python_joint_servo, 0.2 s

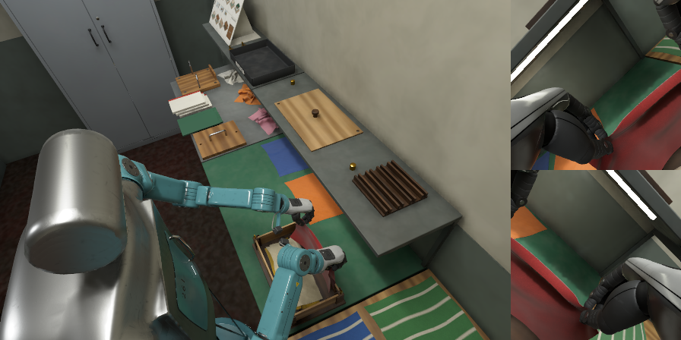R joints 30 2 -44 89 -11 -74 45, 518 -24 162, 13 0 -99, 99 2 13, 0, tips 17 37 125, 21 51 123, 5 49 121. L joints 25 22 -38 102 2 -71 43, 516 156 163, 14 0 -99, -99 -1 -14, 0, tips 18 -36 125, 21 -50 122, 5 -49 120. Torso joints 428. Base. Camera 258 -361 1064, 15 67 -73, 93 -34 -12
right.servo_j([0.516, 0.042, -0.770, 1.559, -0.186, -1.299, 0.787])
right.gripper.move(0.000)
right.move_thumb(0.017, 0.037, 0.125)
right.move_index(0.021, 0.051, 0.123)
right.move_middle(0.005, 0.049, 0.121)
left.servo_j([0.442, 0.392, -0.663, 1.782, 0.038, -1.242, 0.750])
left.gripper.move(0.000)
left.move_thumb(0.018, -0.036, 0.125)
left.move_index(0.021, -0.050, 0.122)
left.move_middle(0.005, -0.049, 0.120)
torso.move(0.428)
base.move(0.000, 0.000, 0.000)

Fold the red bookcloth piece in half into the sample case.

right.servo_j([0.522, 0.038, -0.767, 1.528, -0.186, -1.272, 0.790])
right.move_thumb(0.017, 0.043, 0.123)
right.move_index(0.020, 0.047, 0.121)
right.move_middle(0.005, 0.048, 0.120)
left.servo_j([0.447, 0.387, -0.663, 1.752, 0.036, -1.216, 0.748])
left.move_thumb(0.019, -0.042, 0.124)
left.move_index(0.020, -0.048, 0.121)
left.move_middle(0.005, -0.048, 0.120)
